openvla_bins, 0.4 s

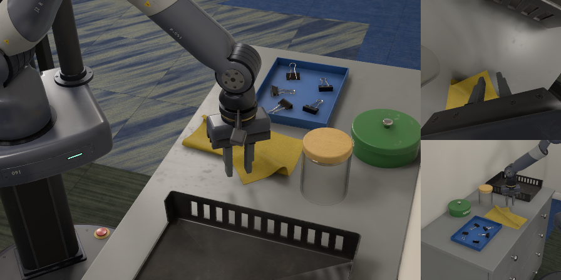R 54 54 1257, 3 80 61, -97 17 -19, 28. Camera 846, -4 -79 -61

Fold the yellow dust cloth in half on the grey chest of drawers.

130 132 126 129 132 129 64
